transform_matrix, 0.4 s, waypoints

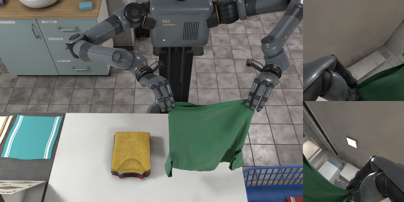R 641 -66 492, 72 42 -55, 48 27 83, 0, tips 14 38 124, 24 50 125, 6 50 126, -13 48 121. L 647 200 499, 72 -42 -55, -48 28 -83, 0, tips 15 -39 124, 24 -49 124, 6 -49 125, -13 -48 121. Base. Camera 1223 -100 1284, -60 -3 -80, -1 100 -3
right matrix: -0.501 0.478 0.722 0.641 0.866 0.275 0.418 -0.066 0.001 0.834 -0.551 0.492; gripper: 0.000; thumb: 0.014 0.038 0.124; index: 0.024 0.050 0.125; middle: 0.006 0.050 0.126; ring: -0.013 0.048 0.121
left matrix: -0.507 -0.477 0.718 0.647 -0.862 0.280 -0.423 0.200 0.001 -0.833 -0.553 0.499; gripper: 0.000; thumb: 0.015 -0.039 0.124; index: 0.024 -0.049 0.124; middle: 0.006 -0.049 0.125; ring: -0.013 -0.048 0.121
base: 0.000 0.000 0.000

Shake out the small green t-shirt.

right matrix: -0.500 0.434 0.749 0.585 0.866 0.251 0.433 -0.065 -0.001 0.865 -0.501 0.500; thumb: 0.022 0.077 0.103; index: 0.022 0.025 0.112; middle: 0.006 0.036 0.118; ring: -0.012 0.049 0.121
left matrix: -0.505 -0.428 0.749 0.591 -0.863 0.248 -0.440 0.201 0.002 -0.869 -0.495 0.506; thumb: 0.023 -0.078 0.103; index: 0.022 -0.026 0.112; middle: 0.006 -0.037 0.118; ring: -0.012 -0.048 0.121
